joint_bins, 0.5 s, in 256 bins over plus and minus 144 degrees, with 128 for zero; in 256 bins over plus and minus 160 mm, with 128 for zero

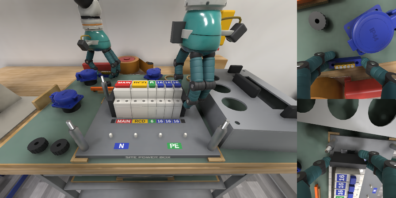R joints 110 48 -104 109 99 -62 -111, 415 -84 73, -1 1 -100, -99 -15 1, 59, tips 0 -39 145, 12 30 146, -12 44 146. L joints 106 33 -122 53 -50 60 104, 608 171 29, 0 -1 -100, 23 97 -1, 55, tips 0 37 146, 12 -29 146, -12 -41 147. Torso joints 470. Base. Head 0 37. Camera 194 0 215, 80 0 -60, 0 -100 0

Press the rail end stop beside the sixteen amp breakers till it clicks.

129 129 129 129 129 127 127 109 128 132 128 128 127 129 128 124 128 128 128 128 128 128 128 128 75 128 121 126 128 133 127 128 134 127 128 128 128 128 128 128
